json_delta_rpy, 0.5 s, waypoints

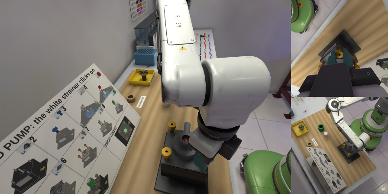R 621 247 139, 0 0 -100, 61 80 0, 24. Base. Camera 691 446 494, 23 -74 -63, -97 -21 -10

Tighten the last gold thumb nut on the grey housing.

{"arm": {"position": {"x": -0.4, "y": -0.5, "z": 0.3}, "rotation": {"roll": -0.1, "pitch": 0.0, "yaw": 1.8}, "grip": 0.42}}
